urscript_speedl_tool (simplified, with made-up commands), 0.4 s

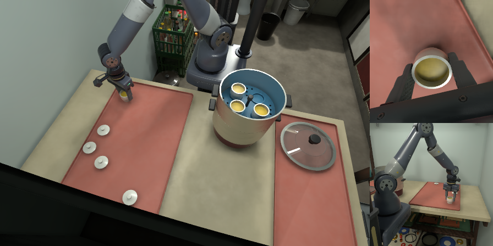R -267 702 574, 1 100 1, -83 0 56, 51. Base. Camera 738, 1 86 52, 100 -1 0

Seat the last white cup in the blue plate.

speedl(in_tool([-0.005, -0.004, -0.170, 0.00, 0.00, 0.00]), a=5)
rq_move(160)
set_base([0.000, 0.000, 0.000])
